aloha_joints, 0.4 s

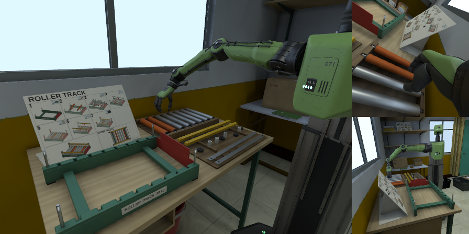R joints -53 104 57 41 93, 416 -635 111, -2 0 -100, 97 24 -2, 42, tips 15 19 124, 21 75 125, 4 75 125, -12 76 122. Torso joints 690. Base. Camera 714 379 445, -32 -88 -34, -94 33 4
[-0.924, 1.814, 0.995, 0.721, 1.619, 0.43, 0.015, 0.019, 0.124, 0.021, 0.075, 0.125, 0.004, 0.075, 0.125, -0.012, 0.076, 0.122, 0.690, 0.000, 0.000, 0.000]

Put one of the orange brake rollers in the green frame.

[-0.921, 1.808, 0.992, 0.724, 1.613, 0.43, 0.015, 0.019, 0.124, 0.021, 0.075, 0.125, 0.004, 0.076, 0.126, -0.012, 0.076, 0.122, 0.690, -0.002, 0.000, 0.130]
